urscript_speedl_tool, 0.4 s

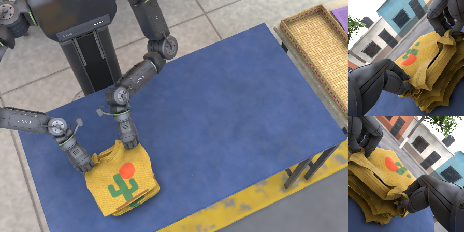R -361 1400 486, 16 97 -18, 63 -24 -74, 1, tips 13 27 104, 18 41 105, 3 40 106, -11 38 102, -23 39 92. L -225 1402 561, 8 97 -24, -28 25 93, 0, tips 13 -31 104, 18 -42 105, 3 -39 106, -11 -38 102, -24 -40 91. Base. Camera 2268, -4 90 44, 100 4 0

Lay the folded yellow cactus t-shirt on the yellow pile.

speedl(in_tool([0.000, -0.003, 0.007, 0.00, 0.00, 0.00]), a=5) # right
rq_move(255) # right
set_thumb([0.000, 0.000, 0.000]) # right
set_index([0.000, 0.000, 0.000]) # right
set_middle([0.000, 0.000, 0.000]) # right
set_ring([0.000, 0.000, 0.000]) # right
set_little([0.000, 0.000, 0.000]) # right
speedl(in_tool([0.000, 0.003, 0.007, -0.02, 0.01, 0.00]), a=5) # left
rq_move(255) # left
set_thumb([0.000, 0.000, 0.000]) # left
set_index([0.000, 0.000, 0.000]) # left
set_middle([0.000, 0.000, 0.000]) # left
set_ring([0.000, 0.000, 0.000]) # left
set_little([0.000, 0.000, 0.000]) # left
set_base([0.000, 0.000, 0.000])
